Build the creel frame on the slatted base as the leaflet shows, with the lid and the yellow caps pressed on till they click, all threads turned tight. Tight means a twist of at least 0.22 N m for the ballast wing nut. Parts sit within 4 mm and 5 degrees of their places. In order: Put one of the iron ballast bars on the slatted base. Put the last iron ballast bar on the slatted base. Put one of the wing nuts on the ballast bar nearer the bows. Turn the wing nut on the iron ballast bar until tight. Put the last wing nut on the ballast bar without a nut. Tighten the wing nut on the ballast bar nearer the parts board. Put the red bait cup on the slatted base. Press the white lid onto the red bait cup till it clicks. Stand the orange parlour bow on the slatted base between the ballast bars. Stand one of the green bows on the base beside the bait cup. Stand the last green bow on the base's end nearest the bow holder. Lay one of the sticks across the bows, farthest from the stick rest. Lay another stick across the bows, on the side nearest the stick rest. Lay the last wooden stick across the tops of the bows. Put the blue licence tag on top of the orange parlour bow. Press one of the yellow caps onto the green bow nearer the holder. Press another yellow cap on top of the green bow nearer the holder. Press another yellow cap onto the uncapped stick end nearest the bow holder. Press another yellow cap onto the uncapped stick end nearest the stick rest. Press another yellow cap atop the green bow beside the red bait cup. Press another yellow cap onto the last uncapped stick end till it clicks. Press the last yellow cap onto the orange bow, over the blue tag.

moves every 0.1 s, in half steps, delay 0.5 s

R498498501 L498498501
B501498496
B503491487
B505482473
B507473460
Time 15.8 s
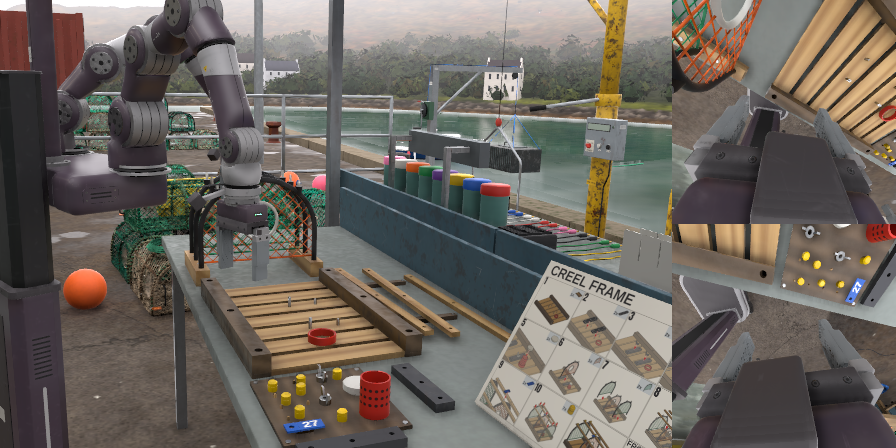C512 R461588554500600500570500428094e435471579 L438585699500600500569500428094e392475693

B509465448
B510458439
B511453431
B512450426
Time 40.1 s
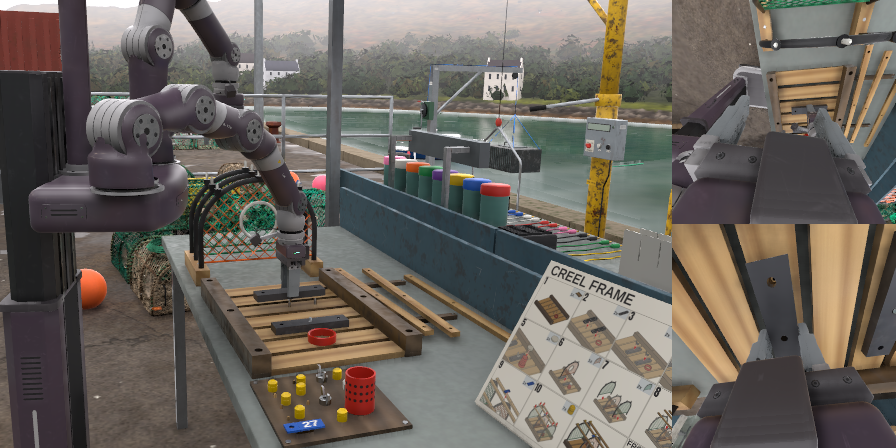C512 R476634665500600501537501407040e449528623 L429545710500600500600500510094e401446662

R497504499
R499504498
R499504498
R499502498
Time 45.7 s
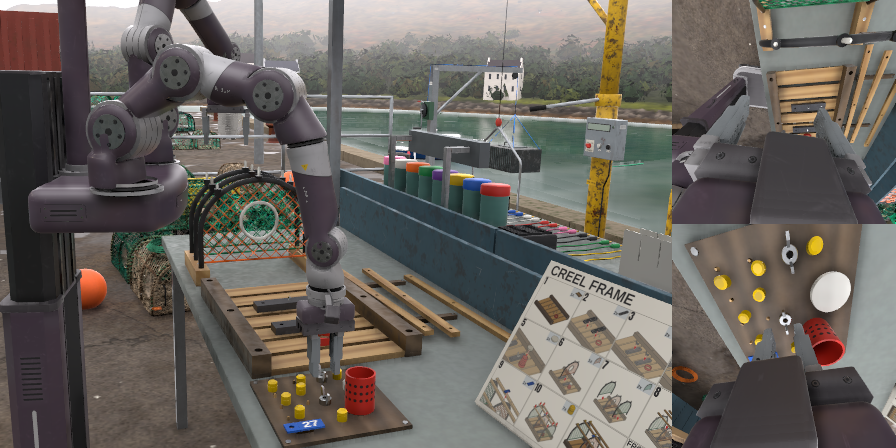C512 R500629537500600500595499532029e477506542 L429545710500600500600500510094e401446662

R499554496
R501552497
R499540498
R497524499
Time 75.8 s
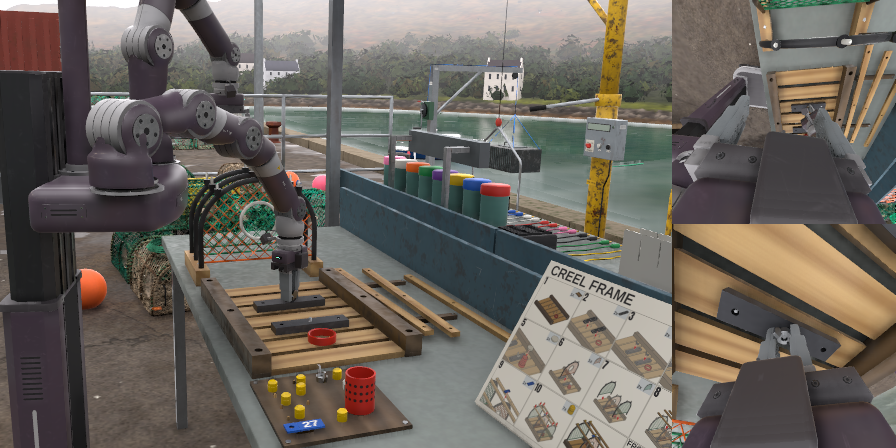C512 R476637665500600500441500419020e449532623 L429545710500600500600500510094e401446662

R499496498500554500500
hold
hold
R499496498500500500534
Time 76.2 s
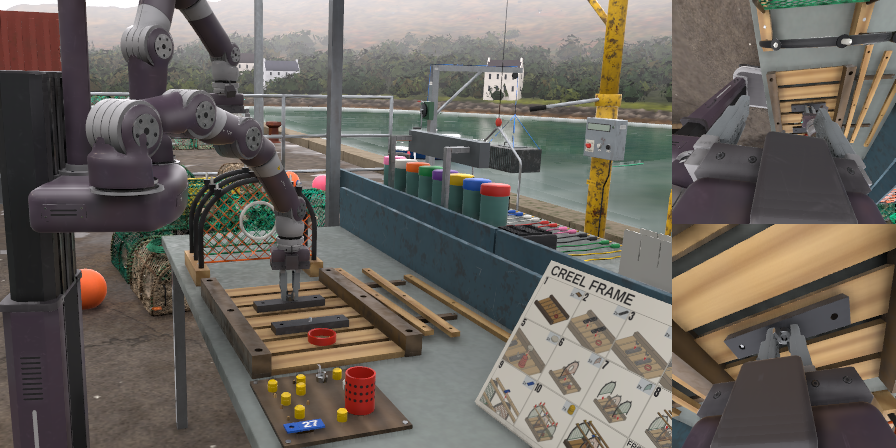C512 R476637665500600500400500491020e449532623 L429545710500600500600500510094e401446662

hold
hold
hold
R497500499500496500500
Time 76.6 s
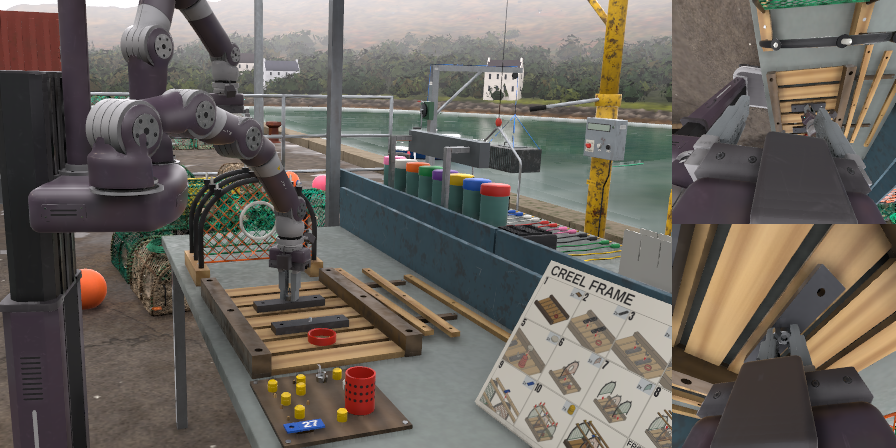C512 R476637665500600500406500535019e449532623 L429545710500600500600500510094e401446662

R497498499500464500500
R497496499500422500500
R497496499500398500500
R499498496500392500500
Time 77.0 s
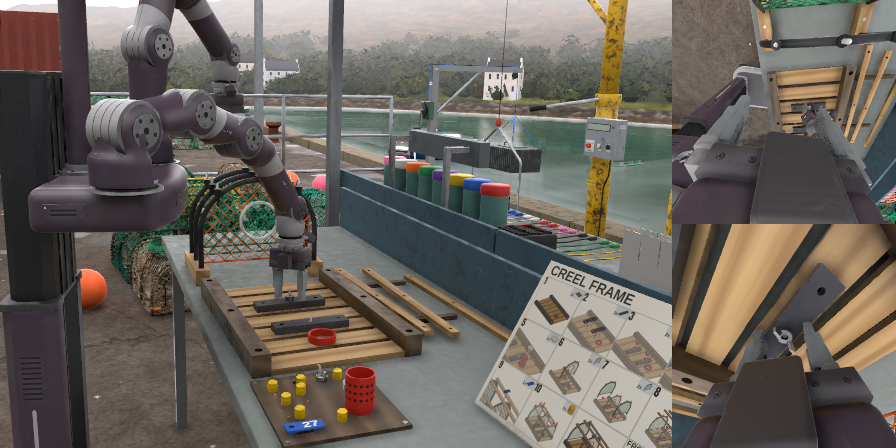C512 R476637665500600500406500535053e449532623 L429545710500600500600500510094e401446662

R499498496500392500500
R499498498500394500500
R497498499500392500500
R497498499500392500500
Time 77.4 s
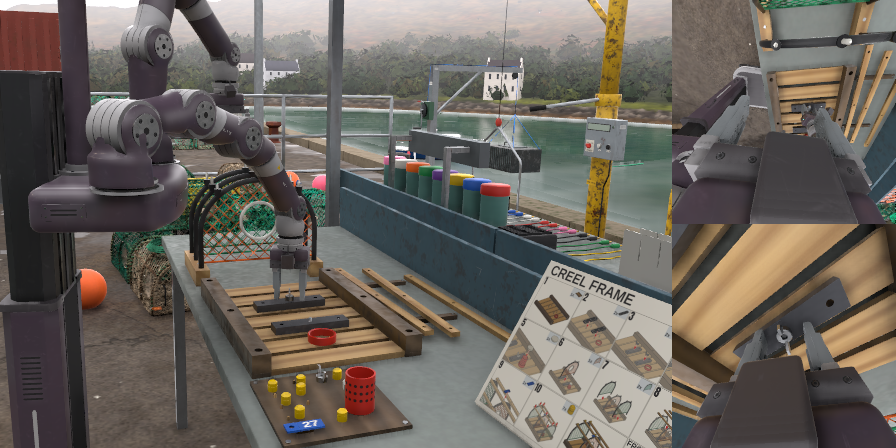C512 R476637666500600500400500497054e449532623 L429545710500600500600500510094e401446662

R499498498500394500500
R499498498500394500500
R499498496500392500500
R499498496500392500500
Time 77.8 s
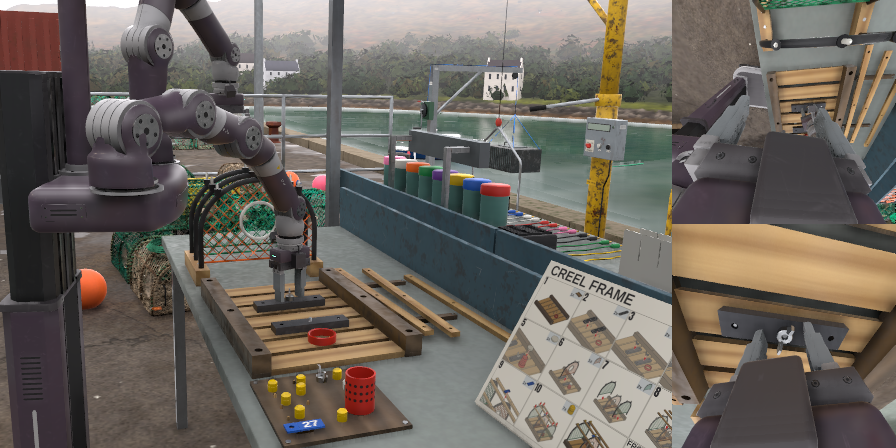C512 R476637665501600500432500427054e449532623 L429545710500600500600500510094e401446662

R499498498500392500500
R497498499500396500460
R497498499500428500460
R499498498500470500461
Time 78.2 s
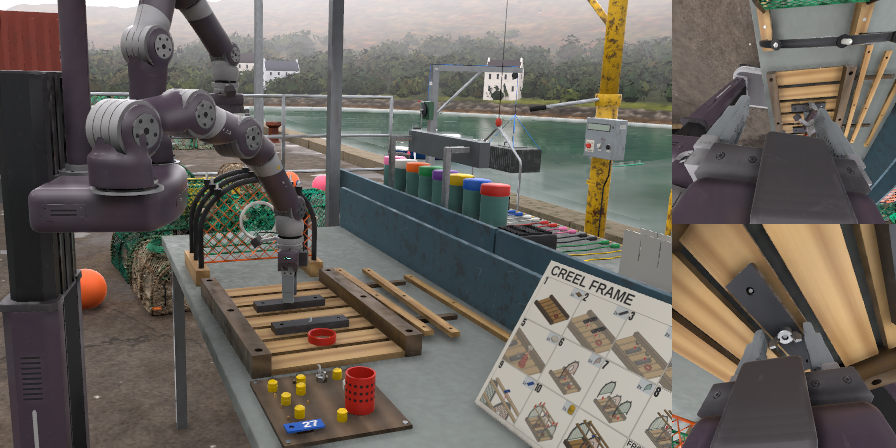C512 R476637666501600500505500400054e449531623 L429545710500600500600500510094e401446662

hold
R500498500500502500500
R500498500500518500500
R500498500500536500500
